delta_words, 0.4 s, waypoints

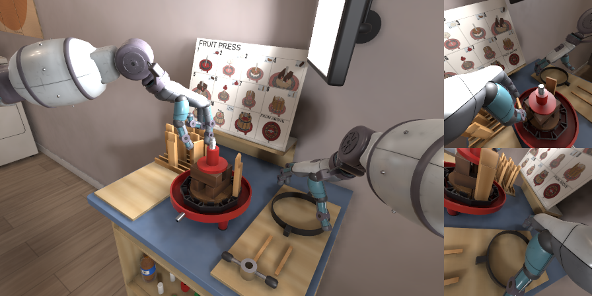R 236 442 529, 0 100 0, -34 0 94, 119, tips 22 -38 136, 30 153 137, 6 153 138. L -53 303 612, 18 95 -24, -79 -1 -62, 20, tips 22 -31 153, 23 -86 155, 9 -56 79. Base. Camera 489, 2 47 88, 100 -5 0

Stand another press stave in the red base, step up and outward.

R right 0t500500500i500500500m500500500 L left 1 up 8 away 1 tipaway 0 open 3t500502500i499499500m500501509 B500500500
